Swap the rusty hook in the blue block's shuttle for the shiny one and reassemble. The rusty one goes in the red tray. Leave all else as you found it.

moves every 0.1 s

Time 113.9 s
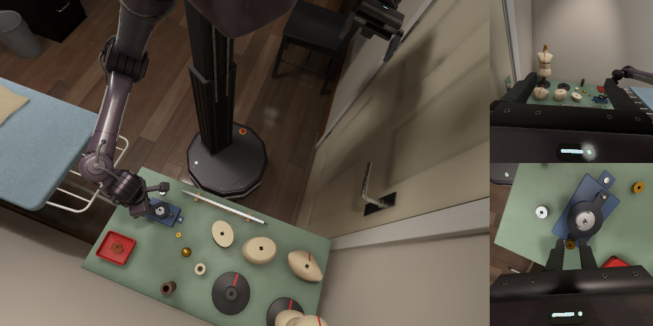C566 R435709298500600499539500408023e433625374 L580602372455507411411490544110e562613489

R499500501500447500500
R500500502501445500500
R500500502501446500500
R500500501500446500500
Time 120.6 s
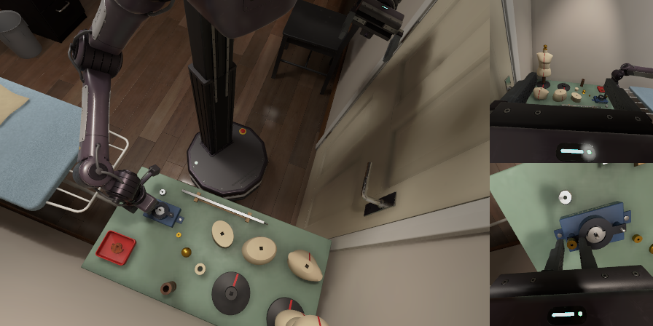C566 R435709298500600500590500457023e419616368 L580602372455507411411490544110e562613489

R500499501500446500500
R500500501500446500500
R500500501500445500500
R500499501500445500500
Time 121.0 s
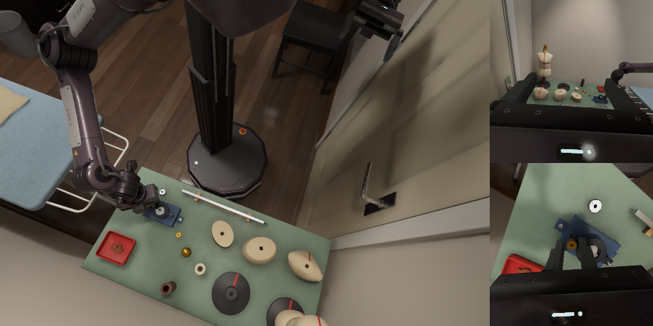C566 R435709298500600500592500539023e409606361 L580602372455507411411490544110e562613489

R500499501500446500500
R500499501500447500500
R500499501500446500500
R500499501500446500500
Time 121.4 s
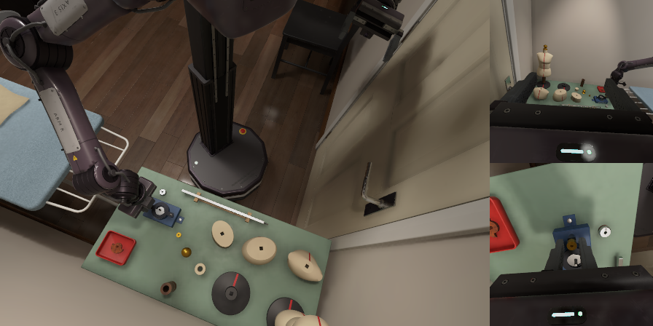C566 R435709298500600500533500594023e404596351 L580602372455508411411490544110e562613489

R501499500500446500500
R501499501500446500500
R500499501500446499500
R499499501500446500500
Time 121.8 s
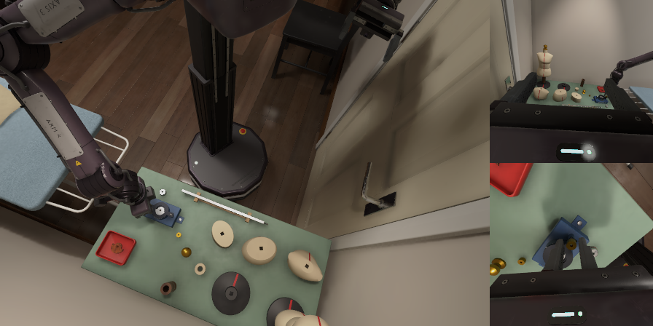C566 R435709298500600500452500588023e402586339 L580602372455508411411490544110e562613489

R500499501500446500500
R500499501500446500500
R500499501500446500500
R501499501500446500500
